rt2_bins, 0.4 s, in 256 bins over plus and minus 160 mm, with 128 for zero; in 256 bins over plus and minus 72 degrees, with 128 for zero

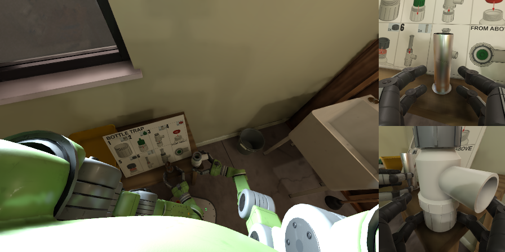R 366 16 829, 19 97 -14, 98 -19 1, 98, tips 19 -56 146, 18 58 146, -18 29 144, -18 -35 147. L 274 156 838, 73 66 -14, 67 -74 0, 50, tips 19 33 147, 18 -32 146, -18 -33 147, -18 33 147. Base. Camera 99 13 1672, 52 10 -85, 19 -98 0

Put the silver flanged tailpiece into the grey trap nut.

0 128 128 128 128 128 128 58 128 128 128 128 128 128 128 128 128 128 128 128 139 138 124 128 128 128 155 128 128 128 128 128 128 128 128 128 128 128 128 128 128 128
